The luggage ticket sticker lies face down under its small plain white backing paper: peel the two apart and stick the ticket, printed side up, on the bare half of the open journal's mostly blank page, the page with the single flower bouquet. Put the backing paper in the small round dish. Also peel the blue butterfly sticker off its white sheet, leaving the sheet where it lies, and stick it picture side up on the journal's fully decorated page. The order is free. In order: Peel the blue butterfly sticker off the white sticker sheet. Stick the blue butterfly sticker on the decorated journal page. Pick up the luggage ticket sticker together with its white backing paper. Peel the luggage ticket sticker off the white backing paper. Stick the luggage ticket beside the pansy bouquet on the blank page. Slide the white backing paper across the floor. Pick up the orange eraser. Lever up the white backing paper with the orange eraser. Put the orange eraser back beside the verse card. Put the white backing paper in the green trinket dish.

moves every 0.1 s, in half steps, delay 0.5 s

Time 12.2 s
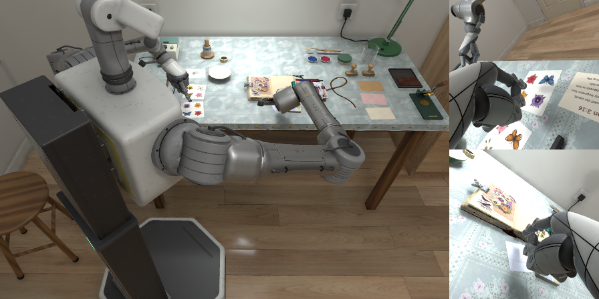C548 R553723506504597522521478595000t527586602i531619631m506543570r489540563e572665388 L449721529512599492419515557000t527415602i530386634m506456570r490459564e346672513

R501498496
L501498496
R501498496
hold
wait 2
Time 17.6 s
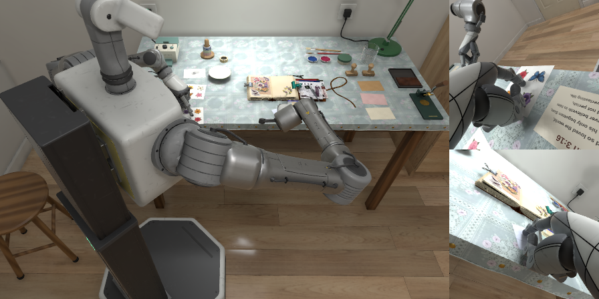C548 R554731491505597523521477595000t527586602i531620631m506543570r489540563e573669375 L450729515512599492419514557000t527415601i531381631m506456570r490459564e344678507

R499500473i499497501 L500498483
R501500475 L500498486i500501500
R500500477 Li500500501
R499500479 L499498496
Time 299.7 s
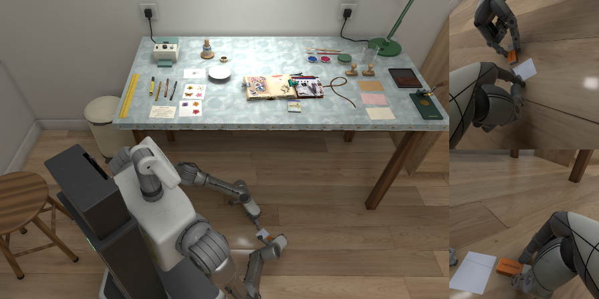C548 R562911451481590539585496552008t516533634i517565636m507549567r489547560e515829348 L533913484495600504423494564000t527414602i530383632m506456570r490459564e448810489

R493498507t507520494
R493498507t507520494
R494500505t507520494 L498504499503500502500
R497498505t507520494
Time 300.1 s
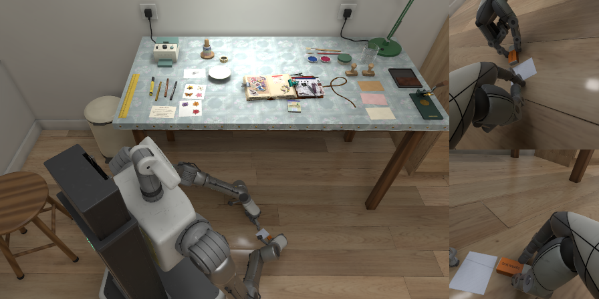C548 R562912452481590539585496552008t516533634i517565636m507549567r489547560e515830349 L533914484496600503423495563000t527414602i531381631m506456570r490459564e448811489

R498498503t507520494
Rt507520494
Rt507520494
Rt507520494
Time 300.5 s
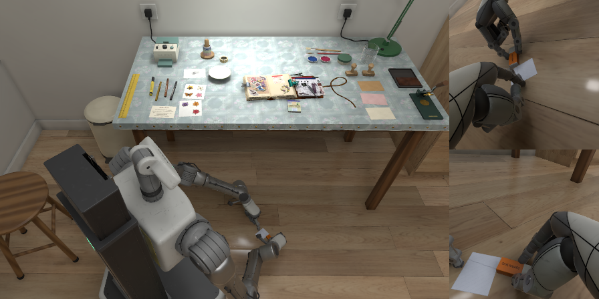C548 R560912453481590539585496552008t516533634i517565636m507549567r489547560e514830350 L533914484497600502423496563000t527414602i531382631m506456570r490459564e448811489

Rt507520494
R497498501t507520494 L499504497
R496498502t507520494 Li500499500
R495500504t507520494
R496500507t507520494
R496498507t507519494
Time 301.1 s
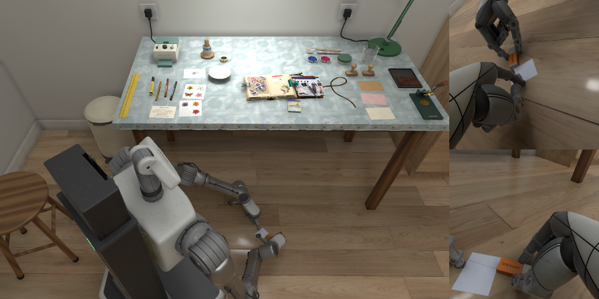C548 R560912454481590539585496552008t516533634i517565636m507549567r489547560e513830350 L533914484497600503423496563000t527414602i531381631m506456570r490459564e447811489

R494494505503498499500t507519494
R495492504504498501500t507519494
R496492502505500503500t507519494
R496492502505500503500t507519494
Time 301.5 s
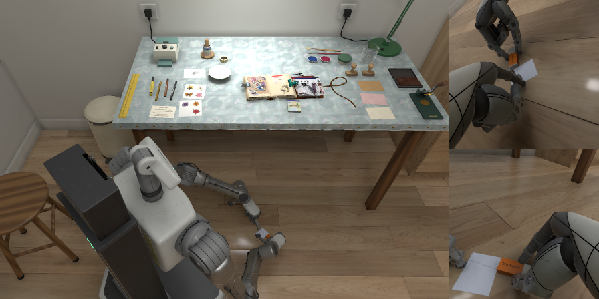C548 R560912454481590539585496552007t516533634i517565636m507549567r489547560e513830350 L533914484497600502423496563000t527414602i531382631m506456570r490459564e448811489

R496490502507500504500t507519494
R498488503508500506500t507520494 Li499498499
R498488503510500507500t507520494 L498504499
R498488503508500506500t507519494
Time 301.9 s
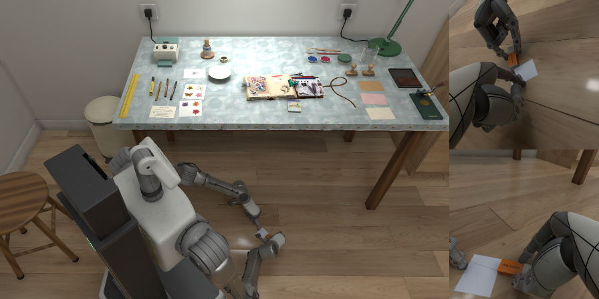C548 R560911454481590540585495553007t516533634i517565636m507549567r489547560e513830350 L533914484497600502423496563000t527414602i531382631m506456570r490459564e448811489

R497488505507500504500t507519494
R497490505t507519494 Li500498500
Rt507519494
Rt507519494
